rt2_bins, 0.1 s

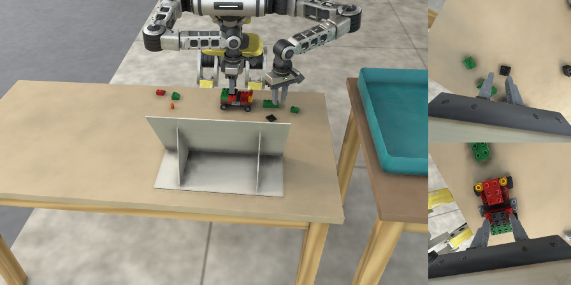R 323 36 84, 0 0 -100, 100 -4 0, 42. L 409 220 92, 0 0 -100, 54 -84 0, 26. Base. Camera 1658 146 948, -75 -11 -65, -12 99 -3

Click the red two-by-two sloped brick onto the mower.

0 128 128 130 128 128 128 158 128 128 128 128 128 128 194 128 128 128
